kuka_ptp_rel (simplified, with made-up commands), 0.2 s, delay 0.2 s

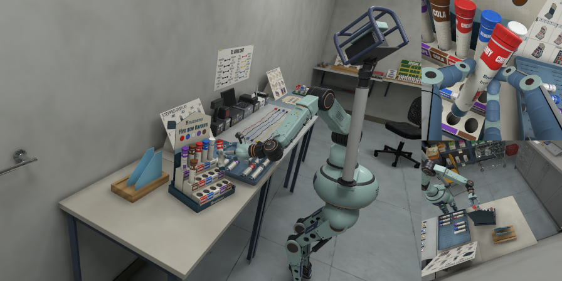R joints -66 44 83 -92 65 -131, 450 526 212, 93 -4 -36, -12 -97 -21, 18, tips 0 -30 148, 7 7 148, -8 7 147. Torso joints 278. Base. Camera -80 1707 853, 41 -81 -41, -86 -49 11

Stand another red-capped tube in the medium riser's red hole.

PTP_REL {A1 1.67, A2 4.80, A3 -4.11, A4 -12.47, A5 -0.79, A6 0.71}
GRIP(3.2)
